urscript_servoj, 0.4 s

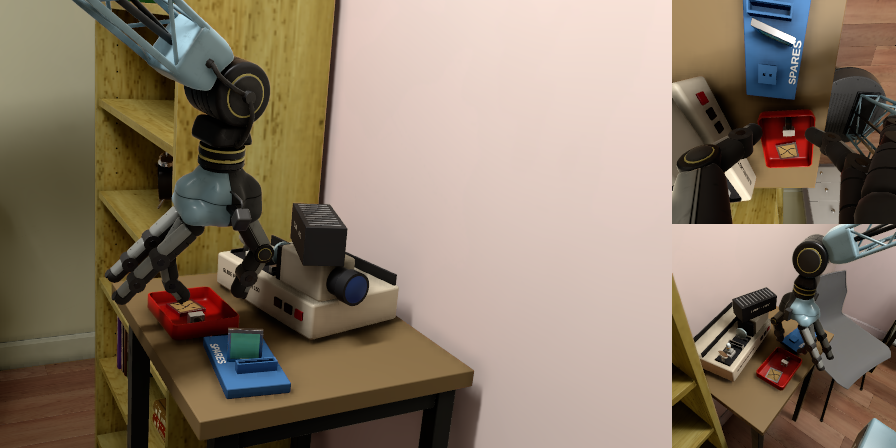R joints 94 54 73 129 -60 54 -162, 453 -264 896, 0 12 -99, -100 0 0, 57, tips 0 -41 175, 30 124 157, 0 39 178, -30 125 157. Torso joints 487. Camera 192 -1192 1261, 42 87 -27, 91 -41 9
servoj([1.6330, 0.9340, 1.2717, 2.2456, -1.0438, 0.9386, -2.8233])
rq_move(159)
set_thumb([0.000, -0.041, 0.175])
set_index([0.030, 0.124, 0.157])
set_middle([0.000, 0.039, 0.178])
set_ring([-0.030, 0.125, 0.157])
set_torso([0.487])

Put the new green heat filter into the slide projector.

servoj([1.6429, 0.8834, 1.2140, 2.1272, -1.0462, 0.9589, -2.7124])
rq_move(157)
set_index([0.030, 0.124, 0.158])
